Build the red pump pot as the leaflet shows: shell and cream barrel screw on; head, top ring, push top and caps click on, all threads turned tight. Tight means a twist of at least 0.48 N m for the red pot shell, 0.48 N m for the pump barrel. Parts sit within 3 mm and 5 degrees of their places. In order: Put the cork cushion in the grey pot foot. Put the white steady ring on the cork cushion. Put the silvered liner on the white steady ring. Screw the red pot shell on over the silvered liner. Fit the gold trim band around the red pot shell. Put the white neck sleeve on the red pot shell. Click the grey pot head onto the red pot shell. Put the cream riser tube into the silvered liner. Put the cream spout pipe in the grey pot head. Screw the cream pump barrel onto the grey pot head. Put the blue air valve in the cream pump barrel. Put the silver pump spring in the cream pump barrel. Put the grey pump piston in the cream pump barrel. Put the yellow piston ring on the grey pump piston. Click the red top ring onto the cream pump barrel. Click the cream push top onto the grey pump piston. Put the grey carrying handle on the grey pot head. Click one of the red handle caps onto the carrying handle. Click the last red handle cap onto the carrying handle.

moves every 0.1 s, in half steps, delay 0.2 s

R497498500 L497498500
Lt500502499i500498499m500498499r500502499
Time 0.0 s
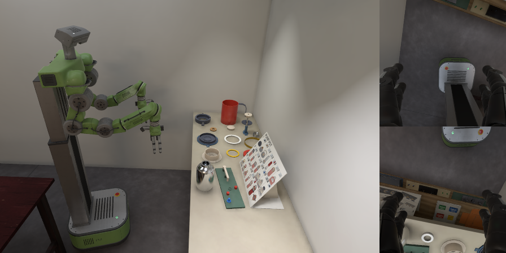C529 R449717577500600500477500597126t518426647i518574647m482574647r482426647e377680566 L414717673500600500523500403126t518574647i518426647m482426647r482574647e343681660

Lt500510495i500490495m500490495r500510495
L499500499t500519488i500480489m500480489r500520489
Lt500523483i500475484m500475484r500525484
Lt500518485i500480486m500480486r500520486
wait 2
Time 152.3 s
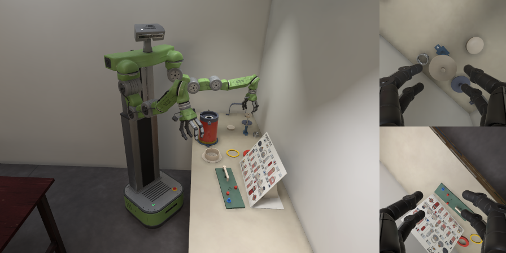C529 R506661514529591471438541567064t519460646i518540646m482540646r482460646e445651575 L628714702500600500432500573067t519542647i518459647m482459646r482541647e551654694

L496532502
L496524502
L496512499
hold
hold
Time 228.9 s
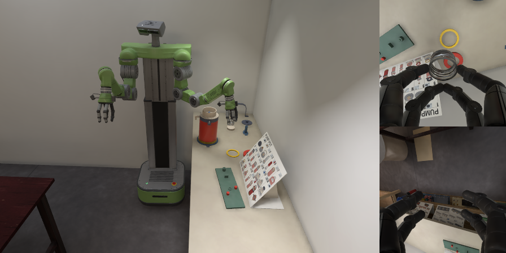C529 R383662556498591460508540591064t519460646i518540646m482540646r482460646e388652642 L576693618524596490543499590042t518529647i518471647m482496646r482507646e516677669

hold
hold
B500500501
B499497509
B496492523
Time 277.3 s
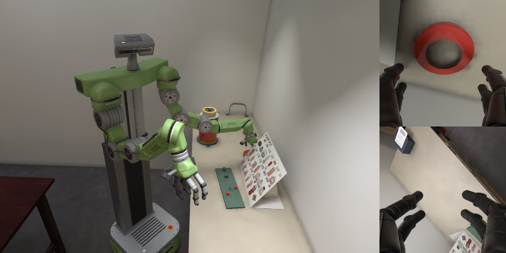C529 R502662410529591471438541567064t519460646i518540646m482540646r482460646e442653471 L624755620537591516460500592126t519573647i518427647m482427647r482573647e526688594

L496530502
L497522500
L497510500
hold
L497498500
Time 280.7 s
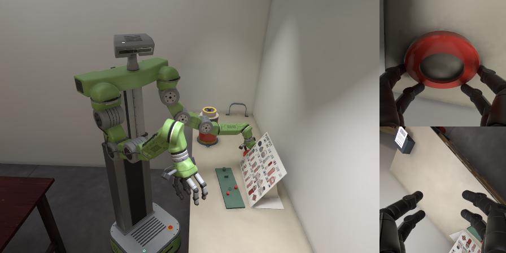C529 R502662410529591471438541567064t519460646i518540646m482540646r482460646e442653471 L624763620538591516460500592111t519562646i518435646m482465646r482536646e526689594

L497494500t500488502i500517503m500496501r500503501
L497476500
L497456500m500499500r500502500
L494438503t500489501m500505499r500495499
L487432507
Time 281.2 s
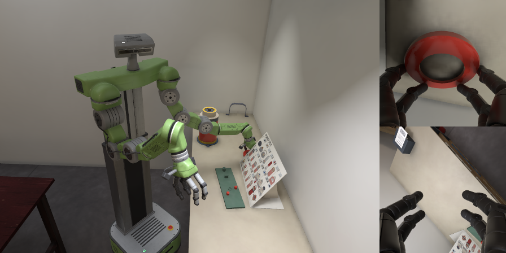C529 R503662410529591471437540567064t519460646i518540646m482540646r482460646e442653471 L624760620538591516460500592111t519562647i518435646m482465646r482534646e525689594

L475422520
L461416535500498500500
L453412544500496500500
L450410547500496500500
L449410548500496500500
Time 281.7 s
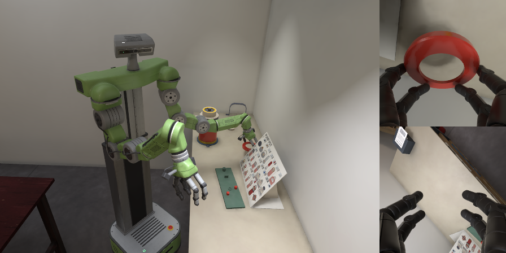C529 R502662410529591471437540567064t519460646i518540646m482540646r482460646e442653471 L618741625538591517460500592111t519561646i518434646m482470645r482530645e519688596

L449410548
L449410548500496503500
L449408548500496503500
L449410548499496501500
L448410549500496500500
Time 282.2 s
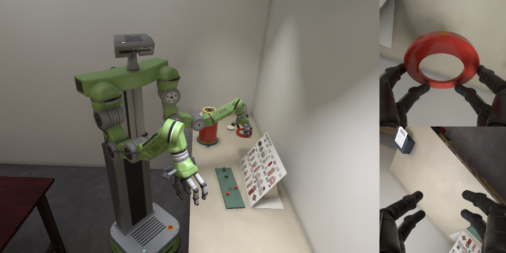C529 R502662410529591471438540567064t519460646i518540646m482540646r482460646e442653471 L606719638538591518457500590111t519561646i518434646m482470645r482530645e513684600

L448408549501496501500
L446408548500496503500
L443412548499496501500
L439416550500496500500
L432424551501494501500
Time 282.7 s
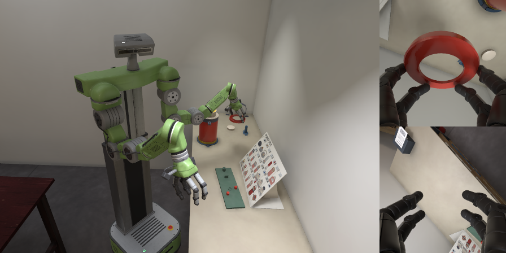C529 R502662410529591471438541567064t519460646i518540646m482540646r482460646e442653471 L593696650537591519454500589111t519561646i518434646m482470645r482530645e510675606

L424434554
L412452555499494501500
L404472552499494501500
L399494548500494500500
L398512544501494501500
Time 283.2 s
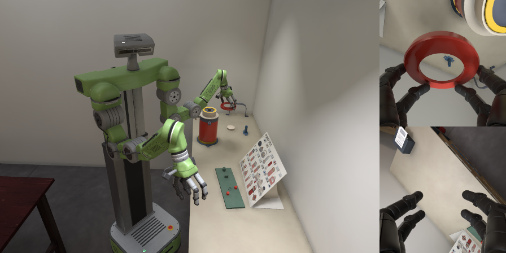C529 R502662410529591471438541567064t519460646i518540646m482540646r482460646e442653471 L574680663537591520450501587111t519561646i518434646m482470645r482530645e502669611

L401526538500494503500
L409534532499494501500
L428534523500494500500
L449526515
L473514508
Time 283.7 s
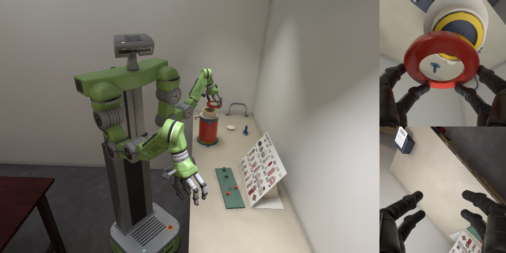C529 R502662410529591471438541567064t519460646i518540646m482540646r482460646e442653471 L550685673536591522446501584111t519561646i518434646m482470645r482530645e490675610

hold
hold
hold
L499512501500500503500t499486502i501525503m500505499r500495499
L499524504t499473501i501543500m500520494r500480494
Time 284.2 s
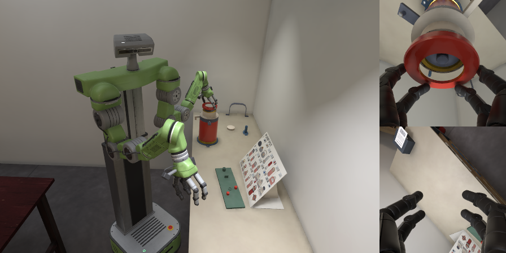C529 R502662410529591471438541567064t519460646i518540646m482540646r482460646e442653471 L546688675535591523445500584111t519561646i518434646m482470645r482530645e489676609

L499532504t500460498i501561494m500534486r500466486
L499530501i501561493
L497524500t500450492i501568485m500525487r500475487
L496516499t500462497i500554494m500512495r500488495
L496508499t500488501i500519502m500503499r500497499
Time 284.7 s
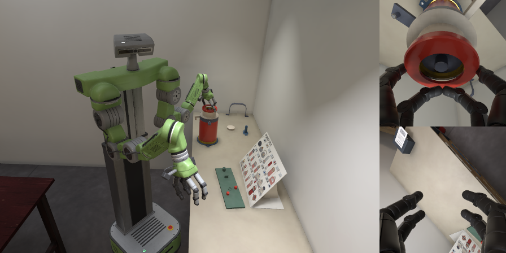C529 R502662410529591471438541567064t519460646i518540646m482540646r482460646e442653471 L546694675534591523445500584109t519560646i518435646m482494637r482505637e488680608

L497502500t500502500i500501501m500499500r500501500
Lt500503500i500500501m500498500r500502500
Lt500502500i500499501m500498500r500502500
Lt500502500i500499501m500497500r500503500
Lt500504500i500496501m500491502r500509502
Lt500506500i500490498m500474506r500526506
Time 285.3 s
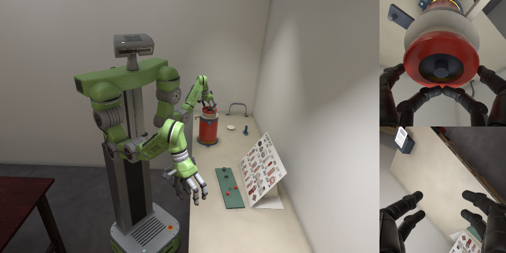C529 R502662410529591471438541567064t519460646i518540646m482540646r482460646e442653471 L546696675534591523445499584115t518563646i518432646m482492638r482508638e488681608

Lt500508500i500486495m500462508r500539508
Lt500509500i500484491m500455507r500546507
Lm500462503r500539503
Lt500502501i500495496m500469499
Lt500497501i500500501m500485498
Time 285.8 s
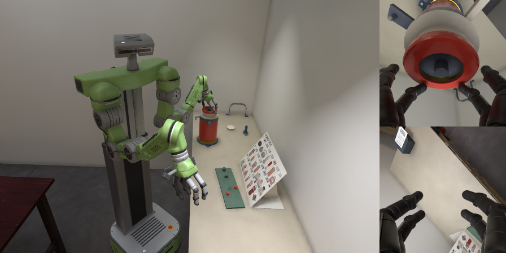C529 R502662410529591471438541567064t519460646i518540646m482540646r482460646e442653471 L546696675534591523445499584126t518574646i518416641m482451648r482551648e488681608

Lt500495501i500503502m500495499r500504499
Lt500495500i500504503m500501500
Lt500496500i500505503
Li500505503
Lt500499500i500505503
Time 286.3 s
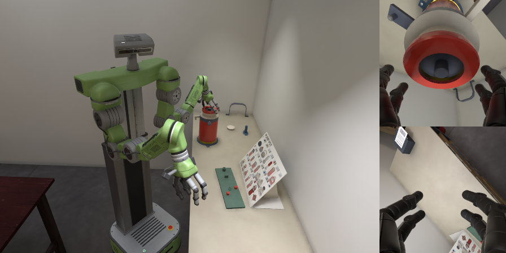C529 R502662410529591471438541567064t519460646i518540646m482540646r482460646e442653471 L546696675534591523445499584126t518570647i518416641m482431646r482568647e488681608

Li500505503
Li500505503
Li500505503
Li500505502
Li500505501
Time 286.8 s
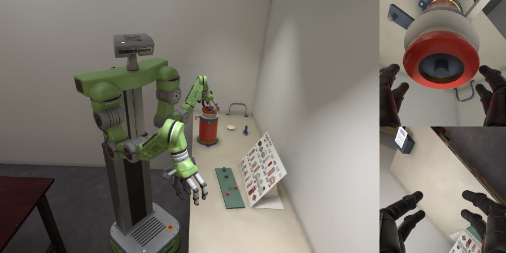C529 R502662410529591471438541567064t519460646i518540646m482540646r482460646e442653471 L546696675534591523445499584126t518568647i518423645m482431646r482568647e488681608

Li500505501
Li500504500
L499490499i500503500
L497480497
L497476497
L497478497
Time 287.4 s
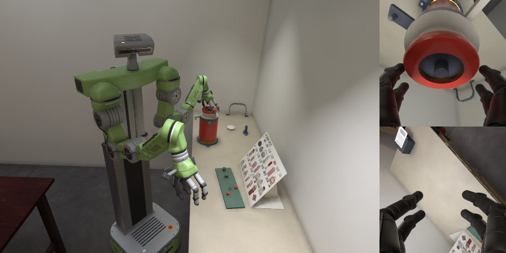C529 R502662410529591471438541567064t519460646i518540646m482540646r482460646e442653471 L546695675534591523445499584121t518568647i518431647m482431646r482568647e488680608

L499484499
hold
hold
Lt500498500i500503500m500503500r500498500
Lt500492500i500508500m500509500r500492500
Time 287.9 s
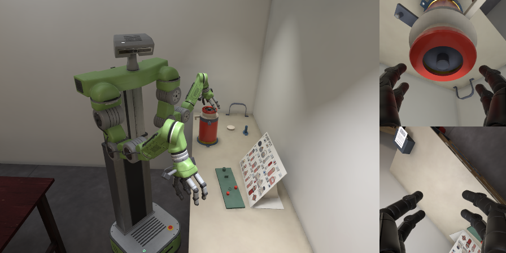C529 R502662410529591471438541567064t519460646i518540646m482540646r482460646e442653471 L546691675534591523445499584120t518568647i518432647m482432647r482568647e489678608

Lt500489500i500512500m500512500r500488500
Lt500490500i500511500m500512500r500489500
Lt500493500i500511500m500512500r500489500
Lt500495500i500511500m500511500r500489500
Lt500495500i500505500m500505500r500496500
Lt500494500i500505500m500505500r500496500
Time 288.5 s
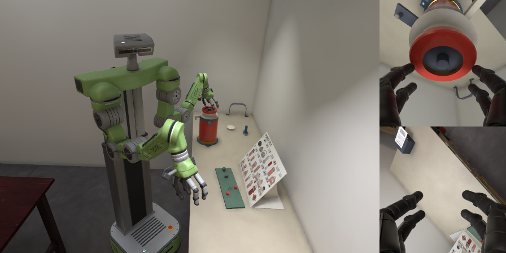C529 R502662410529591471438541567064t519460646i518540646m482540646r482460646e442653471 L546691675534591523445499584090t518554647i518449647m482449647r482551647e489678608

Li500501500m500501500r500499500
Lt500495500i500515499m500515499r500485499
Lt500501500i500502500m500501500r500499500
Lt500498500r500499500
L497500500r500505500
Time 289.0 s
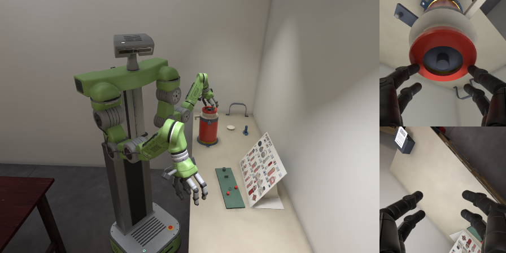C529 R502662410529591471438541567064t519460646i518540646m482540646r482460646e442653471 L546691675534591523445499584072t518548647i518459646m482460646r482541647e489678608

L497506500
L497510500
L497512500
L497518500t500499500
L497522500
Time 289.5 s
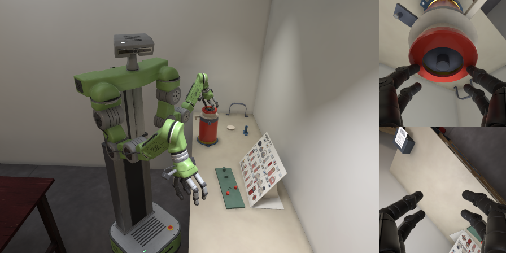C529 R502662410529591471438541567064t519460646i518540646m482540646r482460646e442653471 L546692675535591523445500584076t518547647i518454646m482454647r482546647e488679608

L497528500
L499534501
L499538501499500501500
Li500499502
L499536501t501498500
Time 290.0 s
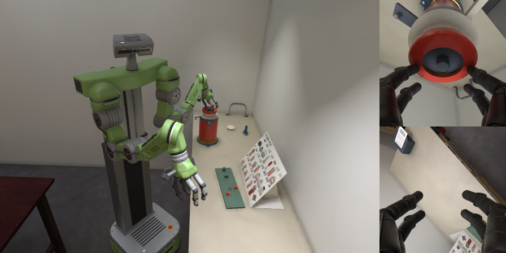C529 R502662410529591472438541567064t519460646i518540646m482540646r482460646e442653471 L546693674536590524445500583077t518547647i518454645m482454647r482546647e488680608

L500522503
L500506503i500499503
L499494501t502498500
L499484501
L499484499t500501500
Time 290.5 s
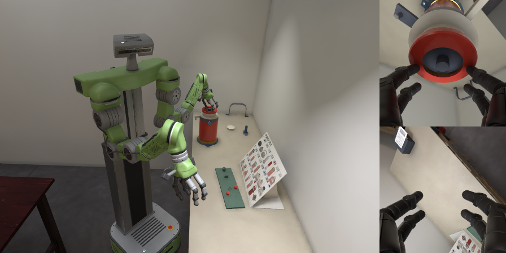C529 R502662410529591471438541567064t519460646i518540646m482540646r482460646e442653471 L546692675535591522445501584075t519545647i518454647m482454647r482546647e488679609

Li500500499
L496496499i500501499
hold
Li500500499
hold
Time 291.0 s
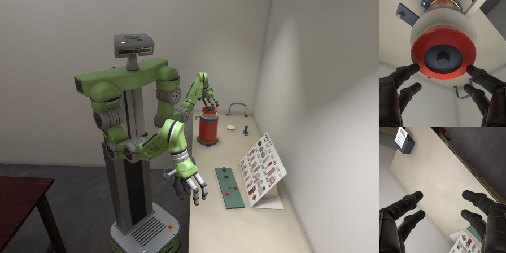C529 R502662410529591471438541567064t519460646i518540646m482540646r482460646e442653471 L546690674534591523445500584076t519546647i518454647m482454647r482546647e489678609

L499500501
hold
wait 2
L500478497
L507462490
L527464468499500501500e520484499
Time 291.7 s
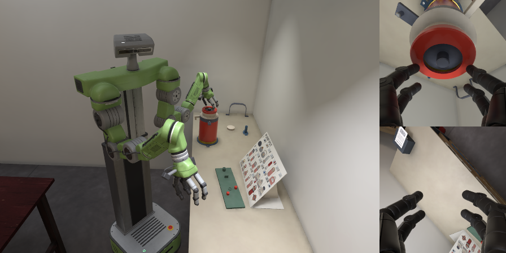C529 R502662410529591471438541567064t519460646i518540646m482540646r482460646e442653471 L546690675534591523445500584076t519546647i518454647m482454647r482546647e489677609

L549484445496500504500e528492491
L565498429497500506500e532496481
L572506422496500507500e532496475
L574512419494500506500e535498475
L573510417494500506500e538498478
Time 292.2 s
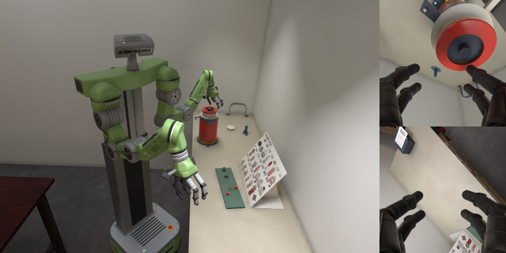C529 R502661410529591471438541567064t519460646i518540646m482540646r482460646e442653471 L557685662531593521445499583076t519546647i518454647m482454647r482546647e496674606

L569510416494502506500e536496476
L566510413496502504500e535492475
Re500502500 L558508409496500504500e530490471
L551506405494500506500
L544504401494500506500
